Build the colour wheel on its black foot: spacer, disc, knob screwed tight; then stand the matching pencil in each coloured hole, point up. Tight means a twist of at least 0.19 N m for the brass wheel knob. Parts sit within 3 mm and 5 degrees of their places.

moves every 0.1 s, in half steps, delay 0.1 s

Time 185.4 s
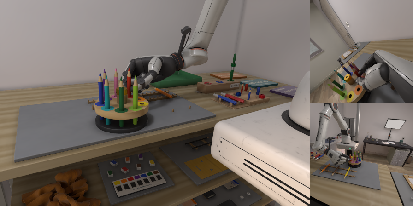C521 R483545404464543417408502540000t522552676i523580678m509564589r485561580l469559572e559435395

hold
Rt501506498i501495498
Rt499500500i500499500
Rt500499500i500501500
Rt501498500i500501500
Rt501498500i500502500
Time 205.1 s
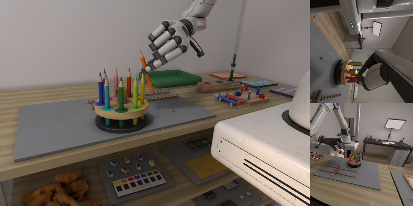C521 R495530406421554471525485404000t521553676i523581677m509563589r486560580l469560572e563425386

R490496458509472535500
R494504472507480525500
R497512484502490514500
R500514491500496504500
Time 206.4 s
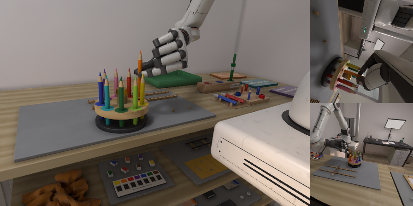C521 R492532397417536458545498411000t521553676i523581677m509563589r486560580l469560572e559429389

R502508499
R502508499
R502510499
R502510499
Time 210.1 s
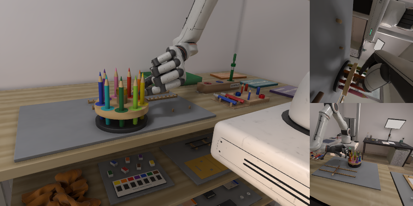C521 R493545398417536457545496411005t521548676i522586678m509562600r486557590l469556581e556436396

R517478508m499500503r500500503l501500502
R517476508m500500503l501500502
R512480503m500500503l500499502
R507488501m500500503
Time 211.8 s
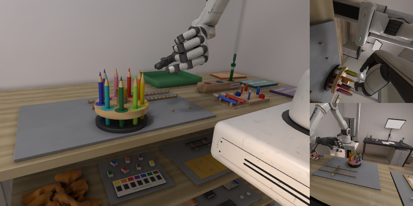C521 R510529407417537458544497410025t521534676i521599678m509562606r486557593l469555584e568429392

hold
R501498497
hold
hold
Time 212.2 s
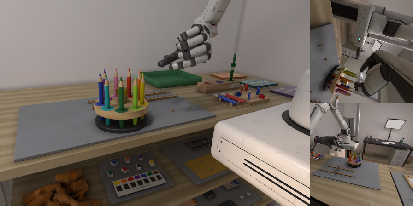C521 R512527408417537457545497411025t521534676i521599678m509562606r486557593l469555584e568429392

hold
hold
hold
hold
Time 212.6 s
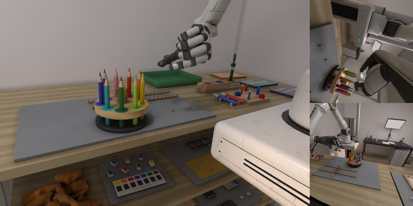C521 R512527408417537457545497411025t521534676i521599678m509562606r486557593l469555584e568429392

hold
hold
hold
hold
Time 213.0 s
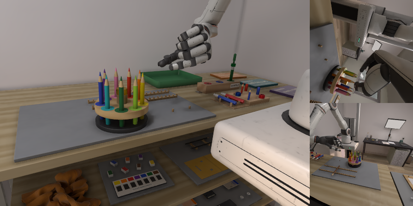C521 R512527408417537457545497411025t521534676i521599678m509562606r486557593l469555584e568429392

done
